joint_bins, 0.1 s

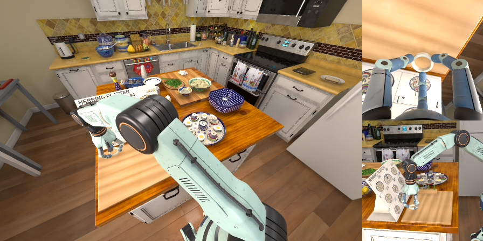R joints -32 42 67 -5 64 -40, 517 325 62, 0 -1 -100, 28 96 0, 43, tips 0 -30 146, 26 15 146, -25 15 146. Torso joints 276. Base. Camera 45 172 616, 64 -33 -70, -47 -89 0

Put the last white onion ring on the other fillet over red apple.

134 119 140 129 124 122 52 128 128 128 128 128 128 128 128 128 128 128 128 128
